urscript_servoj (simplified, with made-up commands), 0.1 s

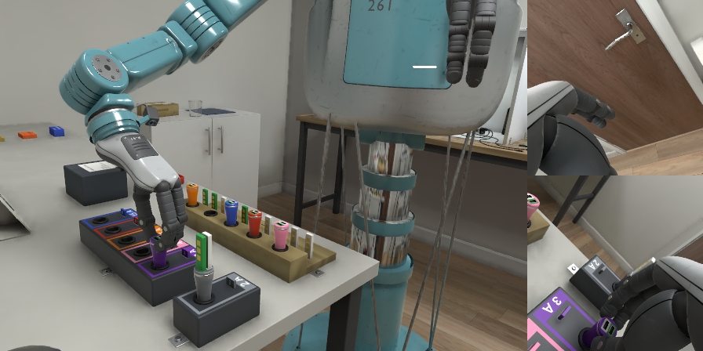R joints 51 26 -43 44 87 -64 -79, 554 -237 83, 1 4 -100, 33 94 4, 18, tips 16 30 124, 24 64 125, 6 63 125. L joints 72 31 -72 121 39 -98 77, 464 92 310, 0 0 -100, -100 0 0, 96, tips 15 12 123, 21 -106 124, 4 -106 125. Torso joints 361. Base. Camera 947 70 313, -89 -36 -28, -39 92 4
right: servoj([0.8833, 0.4536, -0.7470, 0.7614, 1.5112, -1.1122, -1.3732])
right: rq_move(207)
right: set_thumb([0.016, 0.030, 0.124])
right: set_index([0.024, 0.064, 0.125])
right: set_middle([0.006, 0.063, 0.125])
left: servoj([1.2561, 0.5478, -1.2511, 2.1068, 0.6726, -1.7162, 1.3382])
left: rq_move(0)
left: set_thumb([0.015, 0.012, 0.123])
left: set_index([0.021, -0.106, 0.124])
left: set_middle([0.004, -0.106, 0.125])
set_torso([0.361])
set_base([0.000, 0.000, 0.0000])

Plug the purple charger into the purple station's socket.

right: servoj([0.8792, 0.4668, -0.7477, 0.7950, 1.5072, -1.1175, -1.3488])
right: rq_move(189)
right: set_thumb([0.016, 0.025, 0.124])
right: set_index([0.024, 0.069, 0.125])
right: set_middle([0.006, 0.068, 0.125])
